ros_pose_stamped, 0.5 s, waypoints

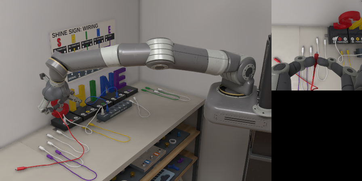R 818 251 198, 38 -24 -89, -37 -92 9, 4, tips 0 -17 159, 30 127 155, 0 11 162, -30 125 157. Base. Camera 57 1248 804, 31 -86 -40, -94 -34 -1
pose: {position: {x: 0.8183, y: 0.2506, z: 0.1980}, orientation: {x: 0.957, y: -0.174, z: 0.216, w: 0.087}}
gripper: {position: 0.0042}
thumb: {thumb_x: 0.0000, thumb_y: -0.0166, thumb_z: 0.1593}
index: {index_x: 0.0303, index_y: 0.1267, index_z: 0.1552}
middle: {middle_x: 0.0000, middle_y: 0.0110, middle_z: 0.1616}
ring: {ring_x: -0.0303, ring_y: 0.1245, ring_z: 0.1572}
base: {forward: 0.0000, left: 0.0000, turn_left: 0.000}

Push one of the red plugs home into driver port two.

pose: {position: {x: 0.7959, y: 0.1084, z: 0.2277}, orientation: {x: 0.919, y: -0.393, z: 0.008, w: 0.018}}
gripper: {position: 0.0000}
thumb: {thumb_x: 0.0000, thumb_y: 0.0088, thumb_z: 0.1406}
index: {index_x: 0.0303, index_y: 0.1261, index_z: 0.1555}
middle: {middle_x: 0.0000, middle_y: -0.0269, middle_z: 0.1284}
ring: {ring_x: -0.0303, ring_y: 0.1253, ring_z: 0.1564}
base: {forward: 0.0000, left: 0.0000, turn_left: -0.001}
